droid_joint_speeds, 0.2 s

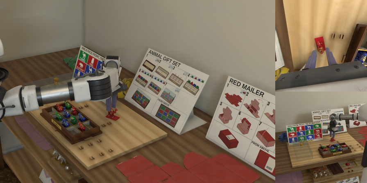R joints 32 98 -100 85 -81 81 123, 808 103 74, 0 0 -100, -94 -33 0, 31. Torso joints 605. Base. Camera -77 -1132 913, 58 68 -44, 78 -62 5

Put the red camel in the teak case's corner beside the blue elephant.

[-0.03, -0.08, -0.08, -0.02, -0.07, -0.08, 0.04, 0.72, 0.000, 0.000, 0.000, 0.00]
